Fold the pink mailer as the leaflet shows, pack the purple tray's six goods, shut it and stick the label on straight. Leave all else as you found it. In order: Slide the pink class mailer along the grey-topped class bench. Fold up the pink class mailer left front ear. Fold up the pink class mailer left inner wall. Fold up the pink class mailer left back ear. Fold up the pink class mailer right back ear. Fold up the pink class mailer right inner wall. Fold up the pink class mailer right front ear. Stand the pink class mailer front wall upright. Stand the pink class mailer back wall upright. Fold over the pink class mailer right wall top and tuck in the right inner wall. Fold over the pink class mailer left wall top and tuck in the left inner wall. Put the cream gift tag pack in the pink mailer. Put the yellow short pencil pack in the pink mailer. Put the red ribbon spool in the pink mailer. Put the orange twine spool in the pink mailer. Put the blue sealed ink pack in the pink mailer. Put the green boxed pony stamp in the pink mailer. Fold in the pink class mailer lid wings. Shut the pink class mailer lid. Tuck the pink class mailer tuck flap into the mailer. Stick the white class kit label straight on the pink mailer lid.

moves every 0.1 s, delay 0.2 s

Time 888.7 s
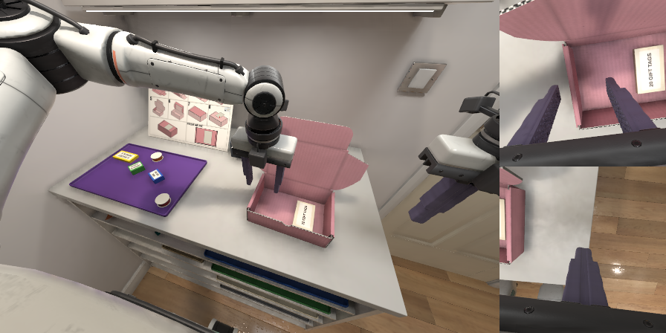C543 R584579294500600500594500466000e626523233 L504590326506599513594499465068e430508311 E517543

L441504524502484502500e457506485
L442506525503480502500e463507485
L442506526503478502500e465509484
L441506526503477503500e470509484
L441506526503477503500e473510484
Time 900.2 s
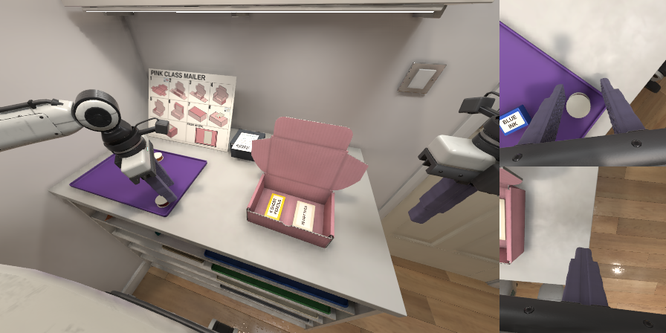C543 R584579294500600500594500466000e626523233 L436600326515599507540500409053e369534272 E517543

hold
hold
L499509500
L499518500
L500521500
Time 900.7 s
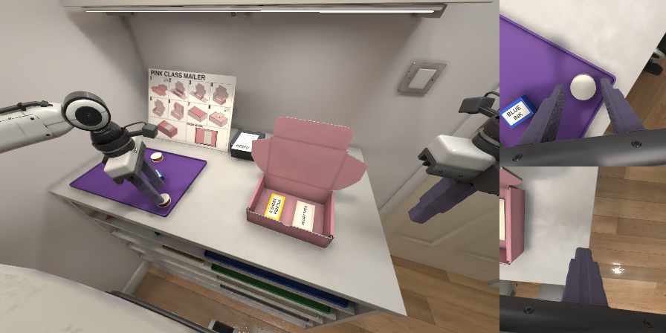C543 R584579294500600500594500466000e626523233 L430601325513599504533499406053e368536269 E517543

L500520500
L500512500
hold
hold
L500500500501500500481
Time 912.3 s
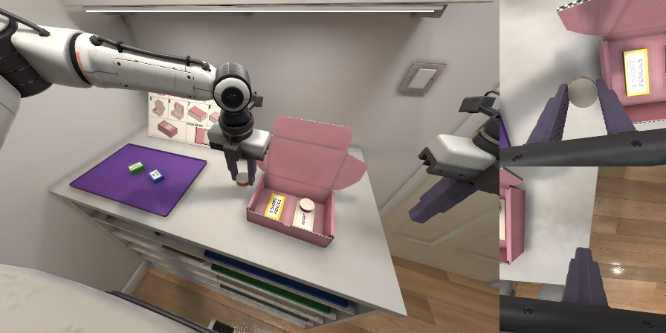C543 R584579295500600500594500466000e626523233 L496590329504599513594501466041e418509309 E517543

L555499470
L555499470e555495495
L549505473
L539515479
L525526487
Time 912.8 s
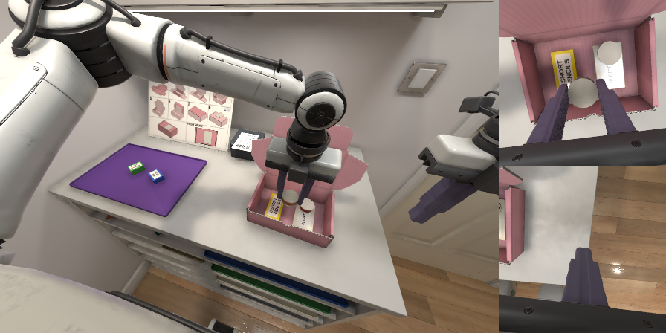C543 R584579294500600500594500466000e626523233 L527590313504599513594501466041e448506310 E517543

L510533495
L502532500
L499526501e504510502
L500517500
hold
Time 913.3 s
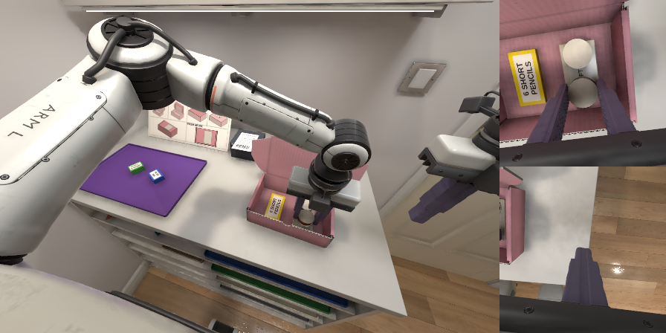C543 R584579294500600500594500466000e626523233 L536605308505599513594500465041e462513310 E517543

L499501500
hold
hold
L500500500500500500522
hold
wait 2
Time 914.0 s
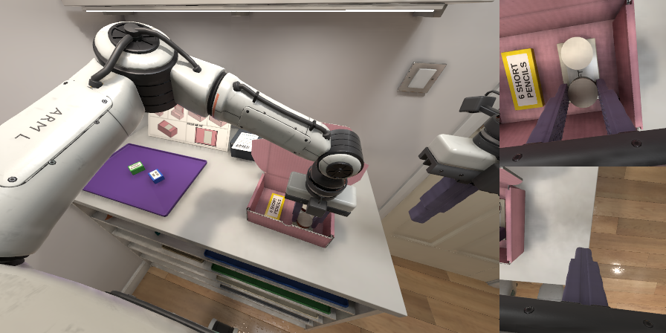C543 R584579295500600500594500466000e626523233 L536607308505599513594500465041e463514310 E517543

hold
hold
L499486500
L499462501
L488455505
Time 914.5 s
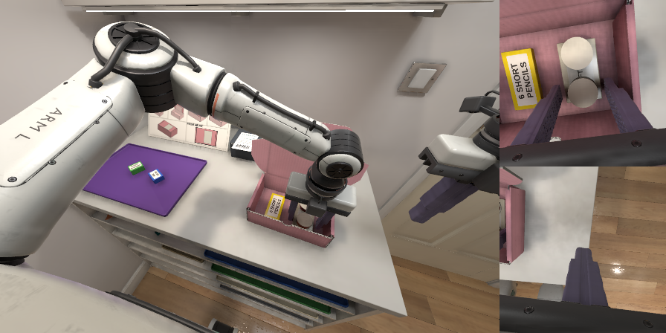C543 R584579294500600500594500466000e626523233 L536607308505599513594500465063e463514310 E517543

L467467512e463481502
L452483517e451487504
L446494519e446494503
L444499520
L444500520
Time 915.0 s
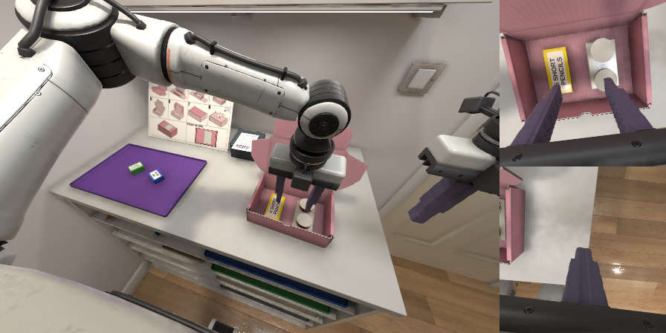C543 R584579295500600500594500466000e626523233 L523591312505599513594499465063e447506310 E517543

L444500520
L444501520500501501500e446508489
L444503521500503501500e448510485
L445505521500506501500e450514483
L445507520500508501500e453517480
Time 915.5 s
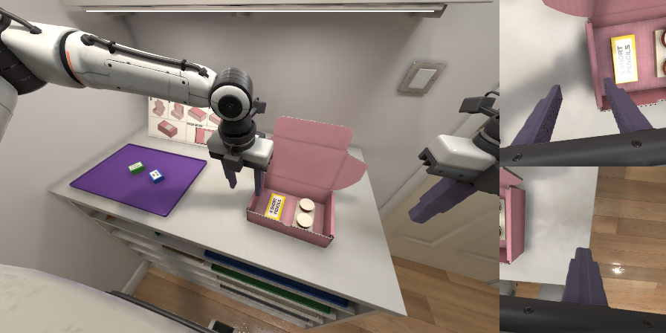C543 R584579294500600500594500466000e626523233 L492590323506599513593499464063e415508307 E517543

L445508520500508501500e456518477
L446507521500508501500e461519476
L446507521500509501500e465519475
L445508520500509501500e470518475
L445508521501509501500
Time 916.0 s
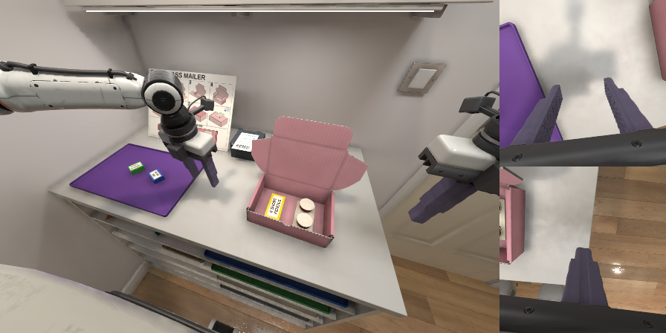C543 R584579294500600500594500466000e626523233 L464593333507599512588499453063e388518295 E517543

L446508521501509501500
L446508520500509501500
L446507521500509501500
L446507521501509501500
L458506516501507501500
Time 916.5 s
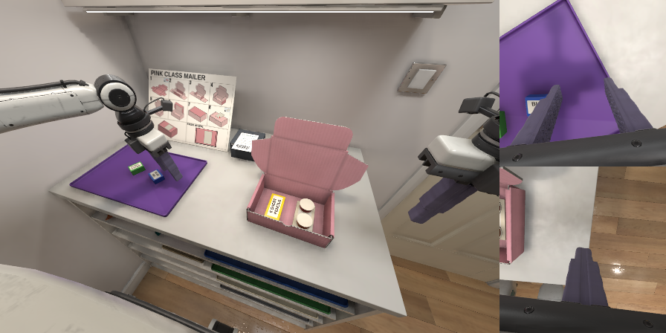C543 R584579294500600500594500466000e626523233 L431598345509599510578499437063e375528282 E517543

L481503508
L497500502
hold
hold
hold
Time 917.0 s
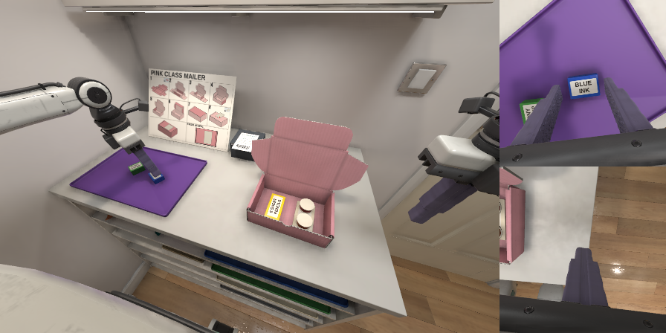C543 R584579294500600500594500466000e626523233 L413601352510599510571500430063e372531278 E517543

L500500500500500500513
hold
hold
hold
L500501500
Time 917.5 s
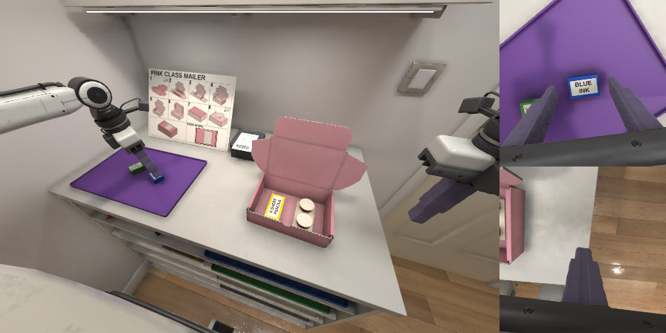C543 R584579295500600500594500466000e626523233 L413601352510599510571500430076e372531278 E517543

L501509500
L501519500
L500523500
L500521500
L500512500e501497500
Le501496501
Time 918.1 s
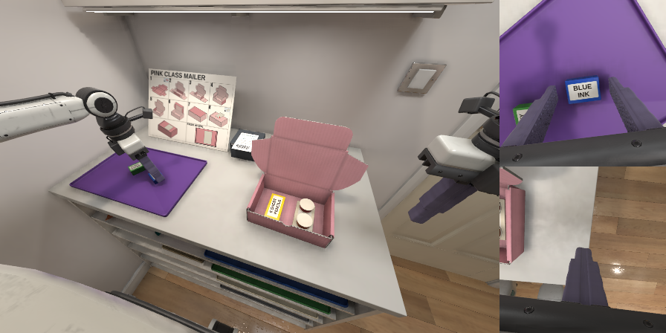C543 R584579294500600500594500466000e626523233 L414607352510599510571500430076e372532278 E517543

hold
hold
L499501500500500500466
hold
L500500500
hold
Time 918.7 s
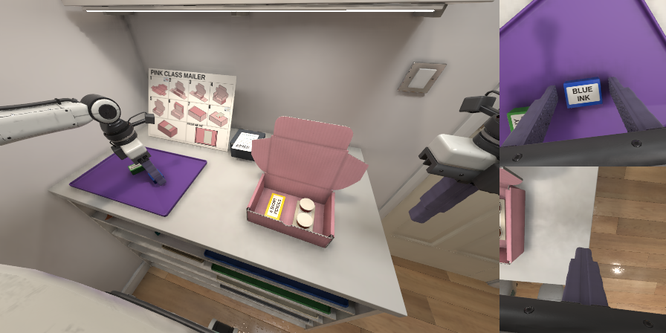C543 R584579295500600500594500466000e626523233 L413610352510599510571500430076e373531279 E517543

hold
hold
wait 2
L501496499500500500490
L506477498
L514460497500498500500
